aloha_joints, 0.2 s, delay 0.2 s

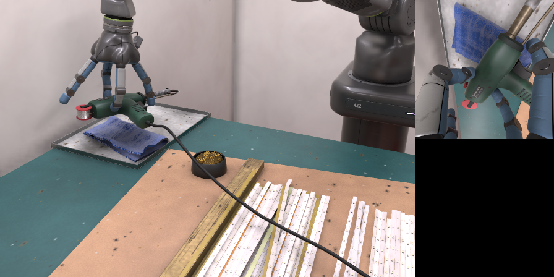R joints 17 68 -68 57 -116 -76 59, 499 -480 105, 12 -12 -99, 62 79 -2, 40, tips 0 -30 145, 90 0 145, 0 26 146, -99 0 141. Camera 1301 165 472, -81 -42 -41, -46 89 -1
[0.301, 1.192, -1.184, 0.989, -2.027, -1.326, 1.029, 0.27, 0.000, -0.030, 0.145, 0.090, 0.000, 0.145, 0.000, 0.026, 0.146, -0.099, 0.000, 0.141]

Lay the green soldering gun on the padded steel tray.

[0.345, 1.236, -1.165, 1.019, -2.007, -1.282, 1.005, 0.17, 0.000, -0.007, 0.134, 0.090, 0.000, 0.145, 0.001, -0.008, 0.126, -0.099, 0.000, 0.141]
